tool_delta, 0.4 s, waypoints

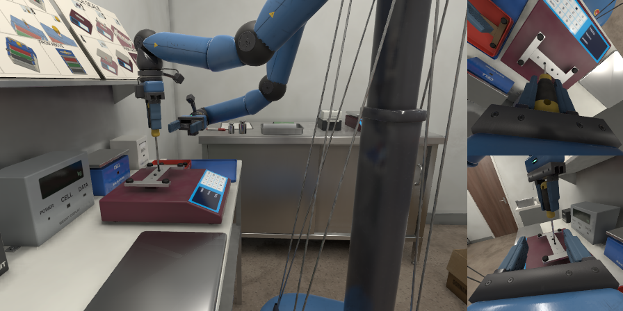R -178 152 976, -25 6 -97, -97 0 25, 70. L -234 119 846, 0 100 -1, 45 0 -89, 31. Base. Camera 363, 0 25 97, 100 1 0

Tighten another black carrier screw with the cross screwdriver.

R500500500 L501501500501501393469 B500500500
